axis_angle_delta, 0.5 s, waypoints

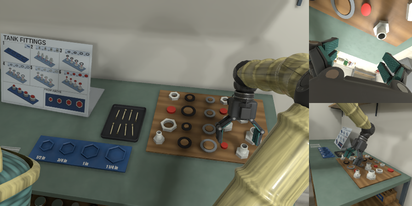R 627 -441 112, -49 1 -87, 8 -100 -6, 112. Base. Camera -40 -262 869, 73 11 -67, 14 -99 -1

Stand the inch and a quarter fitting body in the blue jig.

position: 5.5 2.0 0.3; rotation: -0.06 -0.98 0.20 11.5
base: 0.0 0.0 0.0
